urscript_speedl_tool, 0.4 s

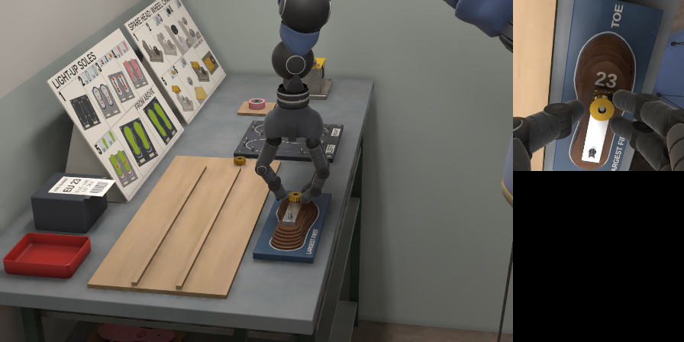R 54 711 1502, 0 100 0, 100 0 -8, 27, tips 0 -26 176, 15 24 178, -15 24 177. Camera 789, -1 41 91, 100 3 0

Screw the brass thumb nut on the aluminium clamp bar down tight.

speedl(in_tool([-0.006, 0.003, -0.001, 0.00, -0.01, -1.84]), a=5)
rq_move(209)
set_thumb([0.000, 0.000, 0.000])
set_index([0.000, 0.000, 0.000])
set_middle([0.000, 0.000, 0.000])
